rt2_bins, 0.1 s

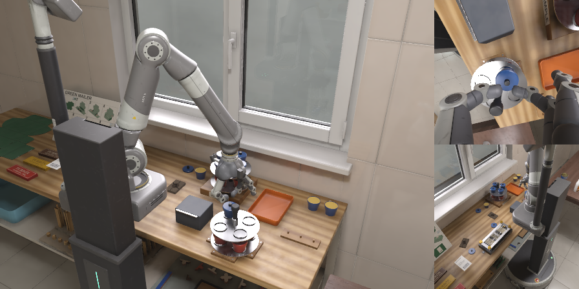R 283 -283 174, 0 -1 -100, 93 -36 0, 17, tips 0 -20 157, 30 98 175, 0 20 160, -30 99 175. Base. Camera -849 -876 1098, 76 44 -48, 49 -87 0

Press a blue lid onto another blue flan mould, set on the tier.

0 132 140 142 128 128 143 217 128 128 128 128 129 127 128 128 128 128 130 126 128 128 128
